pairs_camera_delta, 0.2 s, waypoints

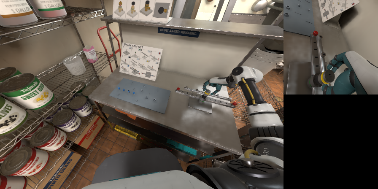R 483 -24 682, 1 66 75, -54 -63 56, 38, tips 15 20 124, 24 74 125, 6 74 126, -10 41 64, -21 39 59. Base. Camera 1525, 0 -66 -75

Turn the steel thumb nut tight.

position x=-3 y=-1 z=+0 rotation rx=+0.4 ry=-8.6 rz=-9.1 grip=+1 thumb thumb_x=+0 thumb_y=+0 thumb_z=+0 index index_x=+0 index_y=+0 index_z=+0 middle middle_x=+0 middle_y=-1 middle_z=+0 ring ring_x=+0 ring_y=-1 ring_z=+1 little little_x=+0 little_y=+0 little_z=+0 | base forward=+0 left=+0 turn_left=+0.0
